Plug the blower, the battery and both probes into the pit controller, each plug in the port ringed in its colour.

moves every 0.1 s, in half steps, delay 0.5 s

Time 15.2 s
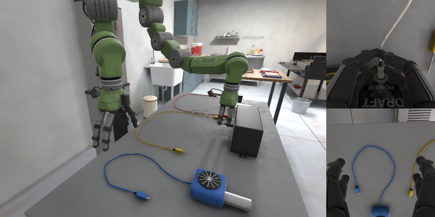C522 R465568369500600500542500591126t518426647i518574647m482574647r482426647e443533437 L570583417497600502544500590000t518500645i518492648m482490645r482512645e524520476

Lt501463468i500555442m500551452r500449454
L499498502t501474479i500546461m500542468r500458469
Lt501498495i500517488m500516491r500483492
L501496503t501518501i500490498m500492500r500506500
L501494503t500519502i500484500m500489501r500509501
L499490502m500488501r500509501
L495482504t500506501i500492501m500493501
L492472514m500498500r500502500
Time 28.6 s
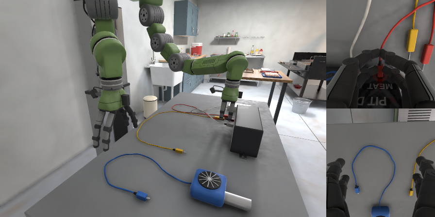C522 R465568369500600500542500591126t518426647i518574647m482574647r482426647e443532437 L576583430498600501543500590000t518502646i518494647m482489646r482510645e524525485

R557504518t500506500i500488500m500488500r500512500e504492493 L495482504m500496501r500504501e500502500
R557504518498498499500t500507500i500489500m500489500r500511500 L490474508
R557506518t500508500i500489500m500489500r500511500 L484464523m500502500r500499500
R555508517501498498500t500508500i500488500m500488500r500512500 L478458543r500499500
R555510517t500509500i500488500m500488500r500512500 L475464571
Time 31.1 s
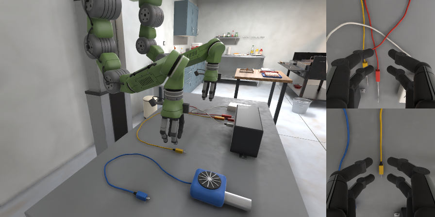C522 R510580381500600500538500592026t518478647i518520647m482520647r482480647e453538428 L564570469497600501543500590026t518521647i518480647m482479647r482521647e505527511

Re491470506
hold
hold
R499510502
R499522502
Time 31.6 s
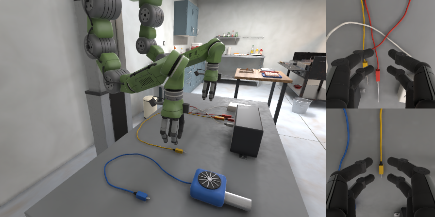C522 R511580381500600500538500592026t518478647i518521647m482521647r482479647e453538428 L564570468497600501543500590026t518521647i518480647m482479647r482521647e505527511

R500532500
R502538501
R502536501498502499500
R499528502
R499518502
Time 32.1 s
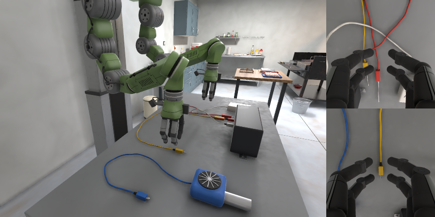C522 R511581382500600501538500592026t518478647i518521647m482521647r482479647e453539428 L564570468497600501543500590026t518521647i518480647m482479647r482521647e505527511

R499510502
hold
hold
hold
Rt500506500i500495500m500495500r500505500
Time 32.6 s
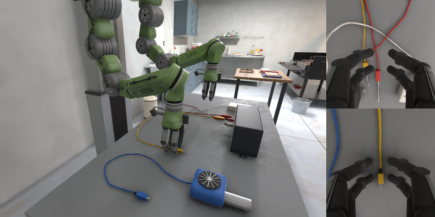C522 R511590381500600500539500592026t518478647i518521647m482521647r482479647e452542429 L564570468498600501543500590026t518521647i518480647m482479647r482521647e505527511

hold
Rt500506500i500495500m500495500r500505500
Rt500506500i500495500m500495500r500505500
Rt500506500i500495500m500495500r500505500
Rt500506500i500495500m500495500r500505500
Rt500506500i500495500m500495500r500505500
Rt500506500i500495500m500500499r500500499
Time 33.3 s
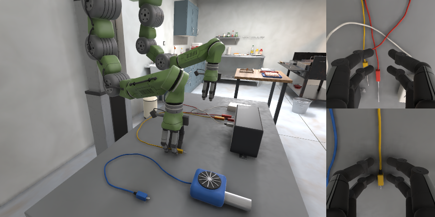C522 R511591382500600500539500592019t518483647i518517647m482517647r482483647e452542429 L564570468497600501543500590026t518521647i518480647m482479647r482521647e505527511

Ri500495500m500500499r500500499
Rt500506499i500494499
Ri500493499
Ri500493499
Rt500511495i500484493m500486495r500514495
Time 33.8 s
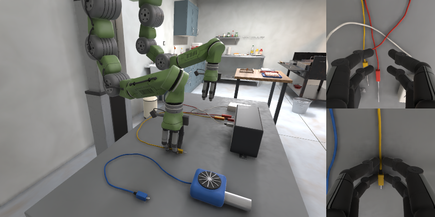C522 R511591382500600500539500592002t518492647i518510647m482513647r482487647e452542429 L564570468498600501543500590026t518521647i518480647m482479647r482521647e505527511

Rt500528482i500462474m500463478r500537478
Rt500541466i500448449m500449456r500550456
Rt500543461i500446442m500447449r500552449
R500494500i500448444m500448450r500552450
R500484500
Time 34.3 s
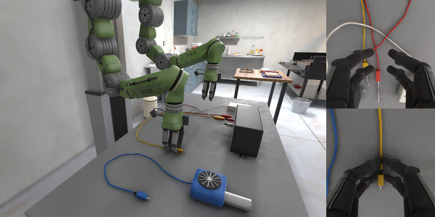C522 R511591382500600500539500592000t518495648i518508648m482513647r482487647e452542429 L564570468498600501543500590026t518521647i518480647m482479647r482521647e505527511

R507470504r500551451
R515456509t500543462
R534448517
R554446526502502501500
R572454532
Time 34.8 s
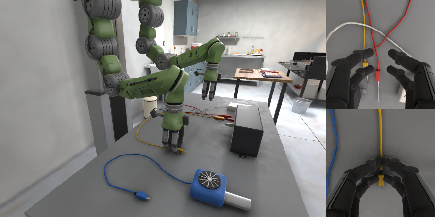C522 R511591382500600500539500592000t518496647i518506647m482511646r482490645e452542429 L564570468498600501543500590026t518521647i518480647m482479647r482521647e505527511

R581470536502502501500
R587482537502502501500
R589490538502502501500
R586498532
R578514522500502500500
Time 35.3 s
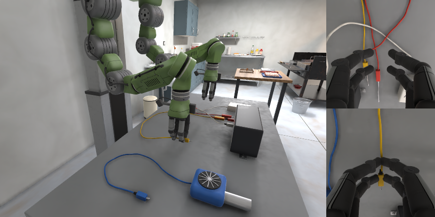C522 R518580385500600500540500592000t518496647i518506646m482511646r482490645e457539426 L564570468498600501543500590026t518521647i518480647m482479647r482521647e505527511

R563524508500502500500
R546530498
R528526493501502498500
R511518493
R502508497
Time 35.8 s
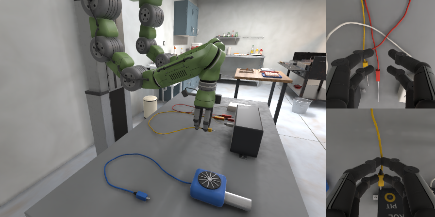C522 R541576394497600501541500591000t518496647i518506646m482511646r482490645e475534423 L564570468498600501543500590026t518521647i518480647m482479647r482521647e505527511

hold
hold
hold
hold
R502500497500496500500
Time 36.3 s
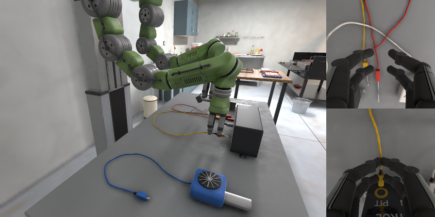C522 R553582394496600502543500590000t518496647i518506646m482511646r482490645e484533420 L564570468497600501543500590026t518521647i518480647m482479647r482521647e505527511

R505500496502494501500
R508498495
R508498498500498500500
R509498496
R509498496
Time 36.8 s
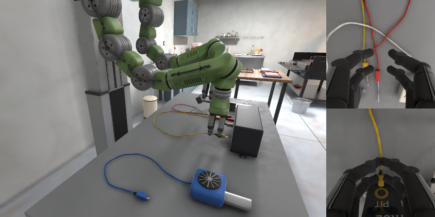C522 R553583394497600502542500591000t518496647i518506646m482511646r482490645e484533420 L564570469497600501543500590026t518521647i518480647m482479647r482521647e505527511

R513498494
R517498492
R518496490
R518498490
R514498492
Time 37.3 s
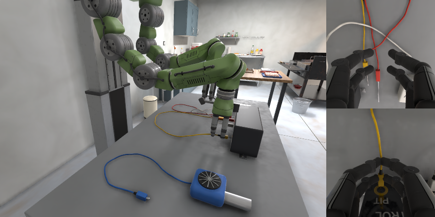C522 R556583392496600502540500592000t518496647i518506646m482511646r482490645e486531419 L564570468497600501543500590026t518521647i518480647m482479647r482521647e505527511

R509498494498500499500
R505498496
R498498499r500551452
R497498501
R494498501
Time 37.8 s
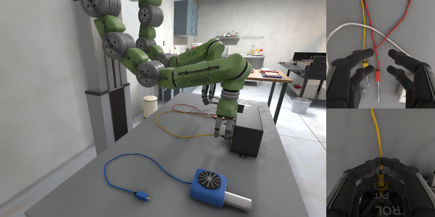C522 R559583391496600503540499592000t518496647i518506646m482511645r482490645e490529418 L564570469498600501543500590026t518521647i518480647m482479647r482521647e505527511

hold
hold
R497498501t500542463i500448446m500448452r500551453
Rt500532476i500458464m500458468r500541469
R500496500t500506493i500486490m500484491r500515492
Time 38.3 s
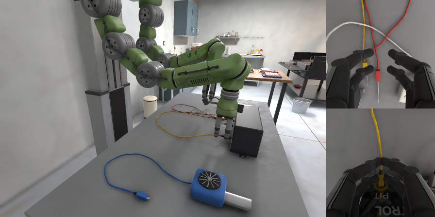C522 R558583391496600502540500592000t518496647i518506646m482511646r482490645e489530418 L564570468497600501543500590026t518521647i518480647m482479647r482521647e505527511

Rt500486499i500512499m500507500r500492501
R500494500t500482500i500517501m500511501r500489501
R498490499m500511501r500488501
R493482503t500494501i500508502m500507501r500493501
R485474502m500502500r500498500
R468466492m500499500
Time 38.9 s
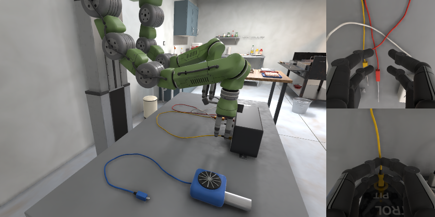C522 R558583391496600502540500592000t518494645i518505645m482512646r482489645e489530418 L564570469497600501543500590026t518521647i518480647m482479647r482521647e505527511

R446466476t500501500r500501500
R427476458
R416490441
R413500432
R413502432
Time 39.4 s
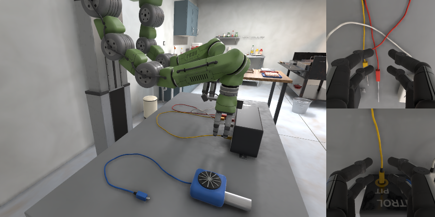C522 R557579391497600502540500592027t518478647i518521647m482522647r482478646e488529418 L564570468497600501543500590026t518521647i518480647m482479647r482521647e505527511

R413502432
R413500432498500499500
R413500432
R413500435
R413502435498502499500
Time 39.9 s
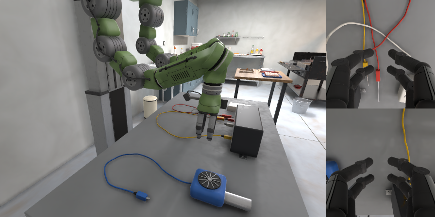C522 R537575377497600502540499592026t518479647i518521647m482521646r482479646e477532416 L564570468497600501543500590026t518521647i518480647m482479647r482521647e505527511

R413502435
R414502433
R414504433
R415510436497500501500 L499500502
R418516438
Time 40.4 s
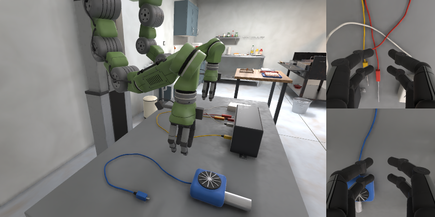C522 R514575359498600502540499592026t518479647i518521647m482521646r482479646e466533413 L564570468497600501543500590026t518521647i518480647m482479647r482521647e505527511

R433520449498500499500
R449518461
R469512478
R483506490
hold
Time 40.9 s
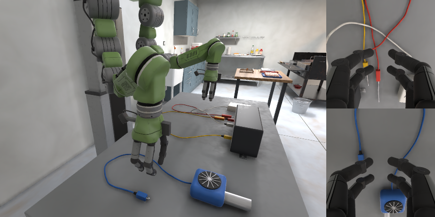C522 R492577341500600501540499592026t518479647i518521647m482521646r482479646e459533408 L564570468497600501543500590026t518521647i518480647m482479647r482521647e505527511

hold
R499498502
hold
R499500502
R501514503
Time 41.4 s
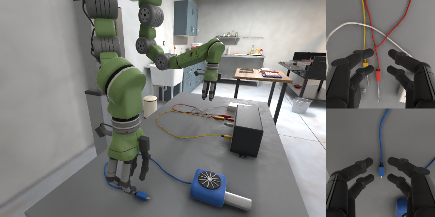C522 R482582333500600501540499592026t518479647i518521647m482521646r482479646e455534403 L564570468498600501543500590026t518521647i518480647m482479647r482521647e505527511

R502530504
R502538504
R502536504498500499500
R500526504
R500514504
hold
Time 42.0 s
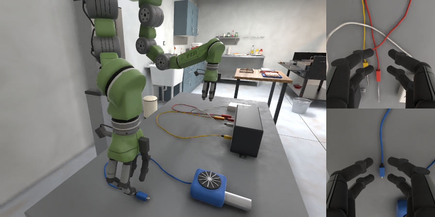C522 R482583333500600500540500591026t518479647i518521647m482521646r482479646e455534403 L564570468498600501543500590026t518521647i518480647m482479647r482521647e505527511

R501500503
hold
hold
Rt500503500i500497500m500498500r500502500
Rt500505500i500494500m500495500r500504500
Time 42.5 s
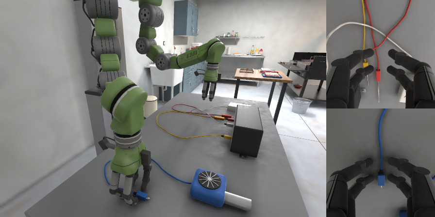C522 R482591333500600500540500591026t518479647i518521647m482521646r482479646e455537405 L564570468498600501543500590026t518521647i518480647m482479647r482521647e505527511

Rt500505500r500504500
Rt500505500i500494500m500495500r500504500
Rt500505500i500494500m500495500r500504500
Rt500505500i500494500m500495500r500504500
Rt500505500i500494500m500495500r500504500
Rt500505500i500494500m500499500r500499500
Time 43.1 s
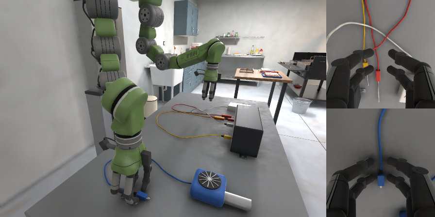C522 R483591333500600500540500591019t518483647i518517647m482518647r482481646e455537405 L564570468498600501543500590026t518521647i518480647m482479647r482521647e505527511

Rt500505500i500494500r500499500
Rt500505500i500494500
Rt500506500i500493499
Rt500507499i500492499r500501500
Rt500511495i500483492m500486495r500514495
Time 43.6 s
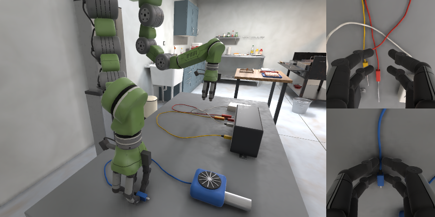C522 R483591333500600500540500591003t518491647i518509647m482513647r482485647e455537405 L564570468498600501543500590026t518521647i518480647m482479647r482521647e505527511

Rt500528482i500460472m500462477r500538478
Rt500540467i500446447m500448455r500552457
Rt500542462i500445439m500446447r500554449
R499498502t501540464i500446440m500447448r500554450
R498488503m500448449
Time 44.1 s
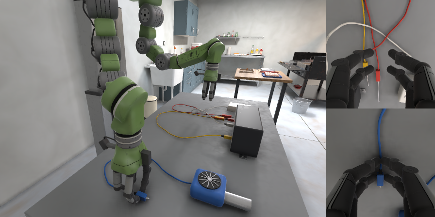C522 R483591333500600500540500591000t518494648i518507649m482513647r482485647e455537405 L564570468498600501543500590026t518521647i518480647m482479647r482521647e505527511

R501476506t500538466
R510460513t500538467
R521446527
R538444545
R556452562
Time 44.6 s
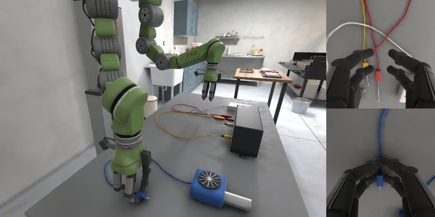C522 R483591333500600500540500591000t518499645i518506648m482510646r482487646e455537405 L564570468498600501543500590026t518521647i518480647m482479647r482521647e505527511

R569470575502500501500
R575484581
R573494583
R575494581502502501500
R575496581
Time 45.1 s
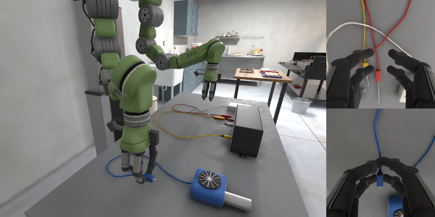C522 R489580340500600500540500591000t518499645i518507648m482510646r482487646e456535407 L564570468498600501543500590026t518521647i518480647m482479647r482521647e505527511

R575496581
R572496582
R572494582
R573494583503500499500
R575496581
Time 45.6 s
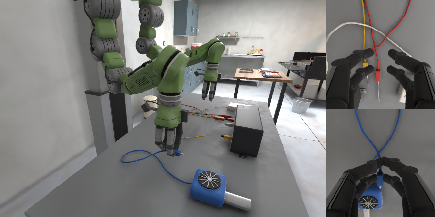C522 R508576361499600500541501591000t518499645i518507648m482510646r482487646e460535416 L564570468498600501543500590026t518521647i518480647m482479647r482521647e505527511

R573496580502500501500
R573494580
R573494580
R575498577501502498500
R573508564
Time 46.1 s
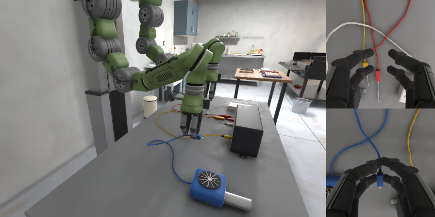C522 R528575382498600500541500591000t518499645i518507648m482510646r482487646e466536421 L564570468498600501543500590026t518521647i518480647m482479647r482521647e505527511

R569520547503500499500
R555530522
R538534502501500498500
R520524494
R507512493
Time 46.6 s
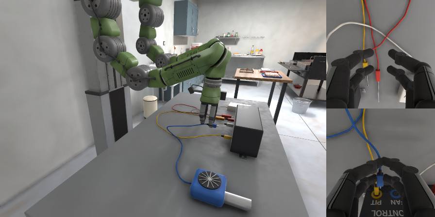C522 R548575403497600501542501591000t518499645i518507648m482510646r482487646e478534424 L564570468498600501543500590026t518521647i518480647m482479647r482521647e505527511

R500504496
hold
hold
hold
hold
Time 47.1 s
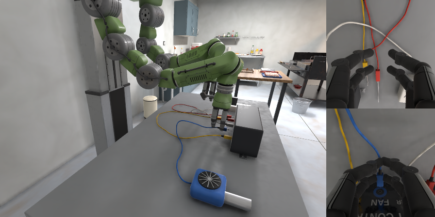C522 R560582407496600502542500591000t518499645i518507648m482510646r482487646e488532425 L564570468497600501543500590026t518521647i518480647m482479647r482521647e505527511

hold
R496498500
hold
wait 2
R501498498499498502500
R506498499501496503500
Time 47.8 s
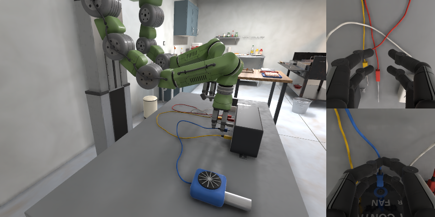C522 R560583407497600502542500591000t518499645i518507648m482510646r482487646e488533425 L564570468497600501543500590026t518521647i518480647m482479647r482521647e505527511

R506498499
R504498498
R504498498
R507498497
R509498496
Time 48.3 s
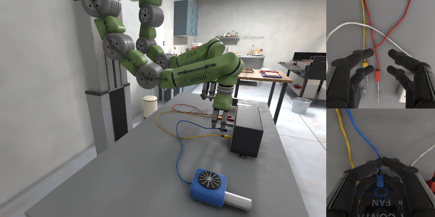C522 R560583406496600501541500591000t518499645i518507648m482510646r482487646e488532424 L564570469498600501543500590026t518521647i518480647m482479647r482521647e505527511

R509498496
R510498495
R511498493
R514496492
R515496491
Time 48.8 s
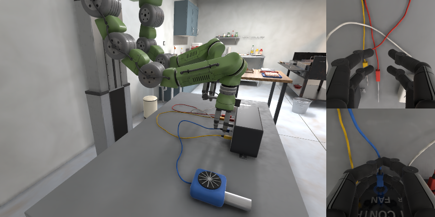C522 R562583405495600502540500591000t518499645i518507648m482510646r482487646e491531424 L564570468498600501543500590026t518521647i518480647m482479647r482521647e505527511

R512498491
hold
R504496498
R498496499
R496498500
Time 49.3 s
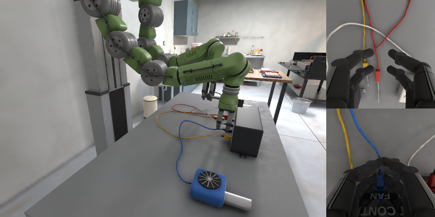C522 R564583405495600502540500591000t518499645i518507648m482510646r482487646e493529423 L564570469498600501543500590026t518521647i518480647m482479647r482521647e505527511

R494498501
hold
hold
hold
Rt500537468i500444441m500448450r500553452
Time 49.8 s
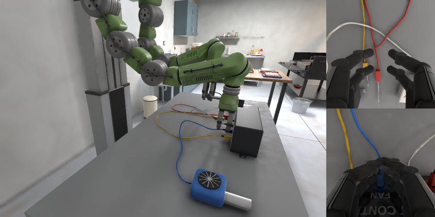C522 R565583404495600502540500592000t518499645i518507648m482510646r482487646e494529423 L564570468497600501543500590026t518521647i518480647m482479647r482521647e505527511

R498496499t500526479i500454460m500457466r500544467
Rt500502496i500484488m500484491r500518491
R498494499t500483502i500511498m500508500r500495500
R500492500t500481502i500515499m500511500r500491500
R499488502t500485503i500515502m500511501r500490501
R493482503t500494501m500507501r500494501
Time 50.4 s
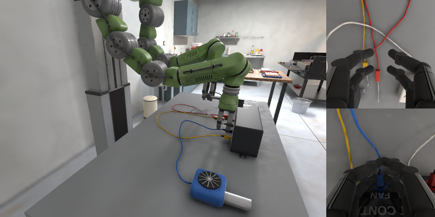C522 R564583404496600502540500592000t518499645i518507648m482510646r482487646e493529423 L564570468497600501543500590026t518521647i518480647m482479647r482521647e505527511

R487474506m500502501r500499501
R474460512i500501500r500501500
R457450520m500499500
R433454532
R417462540
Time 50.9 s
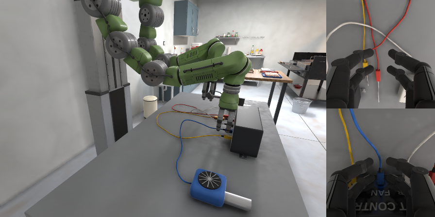C522 R564581404496600502540500591024t518479647i518519646m482521646r482479646e493529423 L564570468497600501543500590026t518521647i518480647m482479647r482521647e505527511

R418472539
R431478532 L497498501
R450488523
R468492513
R484498507
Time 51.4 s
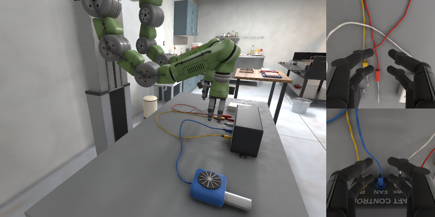C522 R554571409497600502540500591026t518479647i518521647m482521647r482479647e486531425 L564570468497600501543500590026t518521647i518480647m482479647r482521647e505527511

hold
R499500502
hold
hold
hold
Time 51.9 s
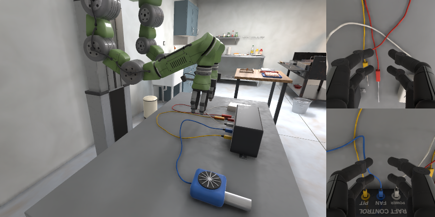C522 R540566416496600502540500591026t518479647i518521647m482521647r482479647e471529430 L564570468497600501543500590026t518521647i518480647m482479647r482521647e505527511

hold
hold
hold
hold
hold
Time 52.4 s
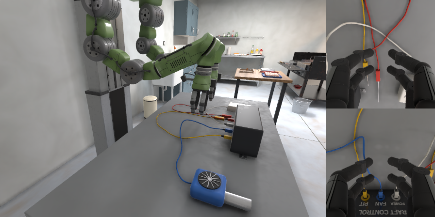C522 R540567416496600502540500592026t518479647i518521647m482521647r482479647e471529430 L564570468497600501543500590026t518521647i518480647m482479647r482521647e505527511

hold
hold
hold
hold
hold
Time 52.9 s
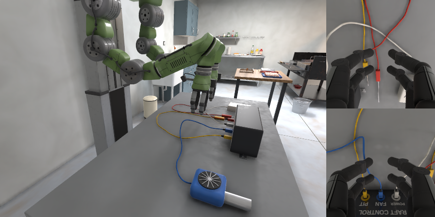C522 R540567416496600502540500591026t518479647i518521647m482521647r482479647e471529430 L564570468497600501543500590026t518521647i518480647m482479647r482521647e505527511

hold
hold
hold
hold
hold
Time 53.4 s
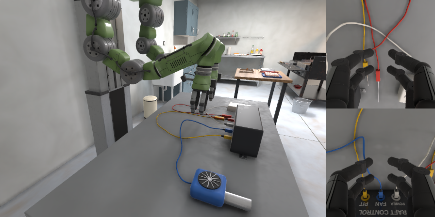C522 R540567416496600502540500591026t518479647i518521647m482521647r482479647e471529430 L564570468497600501543500590026t518521647i518480647m482479647r482521647e505527511

done
